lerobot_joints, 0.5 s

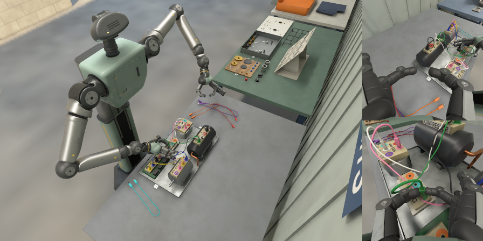R joints 13 53 -76 121 6 -17 118, 351 -6 59, 45 75 -49, 86 -50 2, 6, tips 0 -13 129, 23 77 145, 0 11 131, -23 79 145. L joints 34 107 -72 127 -1 21 152, 426 328 246, 54 -66 -53, -79 -62 -3, 22, tips 0 21 129, 23 -102 129, 0 -19 131, -23 -103 129. Torso joints 820. Base. Camera 905 -640 1247, -38 54 -75, 84 55 -4
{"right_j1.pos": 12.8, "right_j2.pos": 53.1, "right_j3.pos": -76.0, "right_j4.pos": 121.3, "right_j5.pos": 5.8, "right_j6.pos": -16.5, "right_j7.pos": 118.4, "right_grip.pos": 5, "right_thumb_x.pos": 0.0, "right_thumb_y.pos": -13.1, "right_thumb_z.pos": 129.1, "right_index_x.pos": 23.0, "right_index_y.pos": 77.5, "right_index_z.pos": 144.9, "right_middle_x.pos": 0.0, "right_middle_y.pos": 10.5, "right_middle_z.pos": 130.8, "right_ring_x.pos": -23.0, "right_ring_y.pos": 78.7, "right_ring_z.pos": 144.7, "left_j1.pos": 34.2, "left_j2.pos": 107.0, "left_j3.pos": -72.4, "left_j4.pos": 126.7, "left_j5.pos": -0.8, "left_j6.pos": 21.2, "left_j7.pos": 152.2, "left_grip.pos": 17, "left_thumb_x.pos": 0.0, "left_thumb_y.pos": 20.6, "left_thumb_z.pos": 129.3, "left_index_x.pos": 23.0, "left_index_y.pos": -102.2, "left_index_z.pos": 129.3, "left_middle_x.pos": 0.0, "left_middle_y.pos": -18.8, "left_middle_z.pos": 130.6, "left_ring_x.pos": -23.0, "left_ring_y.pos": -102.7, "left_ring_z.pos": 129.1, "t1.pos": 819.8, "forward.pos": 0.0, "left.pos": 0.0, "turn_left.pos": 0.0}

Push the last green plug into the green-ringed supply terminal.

{"right_j1.pos": 12.4, "right_j2.pos": 53.2, "right_j3.pos": -76.0, "right_j4.pos": 122.2, "right_j5.pos": 5.9, "right_j6.pos": -17.6, "right_j7.pos": 118.1, "right_grip.pos": 0, "right_thumb_x.pos": 0.0, "right_thumb_y.pos": 3.4, "right_thumb_z.pos": 117.7, "right_index_x.pos": 23.0, "right_index_y.pos": 78.1, "right_index_z.pos": 144.7, "right_middle_x.pos": 0.0, "right_middle_y.pos": -16.1, "right_middle_z.pos": 111.6, "right_ring_x.pos": -23.0, "right_ring_y.pos": 77.4, "right_ring_z.pos": 145.0, "left_j1.pos": 34.2, "left_j2.pos": 107.2, "left_j3.pos": -72.5, "left_j4.pos": 126.9, "left_j5.pos": -0.7, "left_j6.pos": 21.2, "left_j7.pos": 152.2, "left_grip.pos": 17, "left_thumb_x.pos": 0.0, "left_thumb_y.pos": 20.5, "left_thumb_z.pos": 129.4, "left_index_x.pos": 23.0, "left_index_y.pos": -102.2, "left_index_z.pos": 129.2, "left_middle_x.pos": 0.0, "left_middle_y.pos": -19.0, "left_middle_z.pos": 130.7, "left_ring_x.pos": -23.0, "left_ring_y.pos": -102.0, "left_ring_z.pos": 129.4, "t1.pos": 819.5, "forward.pos": 0.0, "left.pos": 0.0, "turn_left.pos": 0.0}
